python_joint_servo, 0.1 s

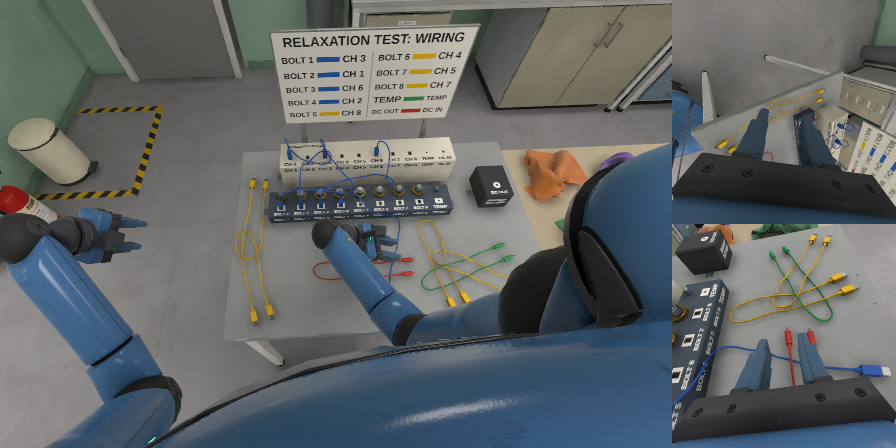R joints -13 3 80 -48 -107 -68, 394 -307 932, -20 -78 -59, -97 24 1, 36. L joints 17 14 112 26 -106 -134, 556 266 1123, 40 -32 -86, 67 -54 51, 40. Torso joints 838. Base. Head -21 60. Camera 93 -23 1747, 46 -18 -87, -36 -93 0
right.servo_j([-0.225, 0.054, 1.390, -0.844, -1.863, -1.179])
right.gripper.move(0.036)
left.servo_j([0.301, 0.251, 1.947, 0.453, -1.846, -2.347])
left.gripper.move(0.040)
torso.move(0.838)
base.move(0.000, 0.000, 0.000)
head.move(-0.365, 1.052)

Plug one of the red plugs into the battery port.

right.servo_j([-0.228, 0.059, 1.361, -0.839, -1.850, -1.159])
left.servo_j([0.304, 0.252, 1.943, 0.454, -1.845, -2.349])
head.move(-0.363, 1.051)
